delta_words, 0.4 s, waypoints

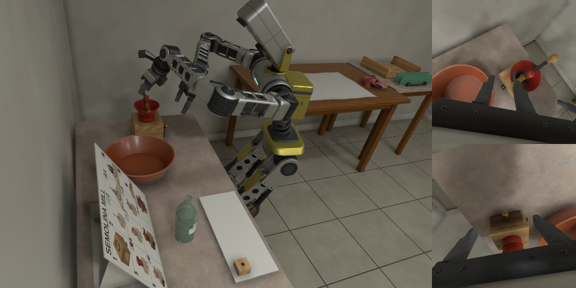R -85 710 1309, -35 93 -13, 35 0 -94, 110. L -223 572 1155, -49 84 22, 41 0 91, 37. Base. Camera 856, 7 57 82, 99 -12 0

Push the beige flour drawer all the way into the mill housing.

R right 14 up 32 away 5 tipaway 0 open 1 L right 0 tipaway 0 B500500500
